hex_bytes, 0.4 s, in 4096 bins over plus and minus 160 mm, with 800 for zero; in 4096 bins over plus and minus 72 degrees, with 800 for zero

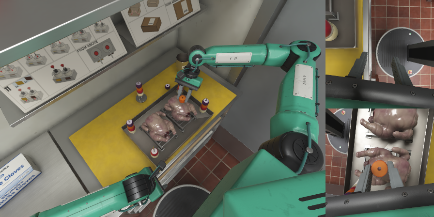R 94 666 463, -21 91 -36, -86 0 50, 31. L -12 764 111, 36 90 24, 56 0 -83, 49. Base. Camera 856, 0 86 52, 100 0 0

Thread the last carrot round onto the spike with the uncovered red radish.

C628BB99787F7F7702C3C8008008008008008008D6800800800
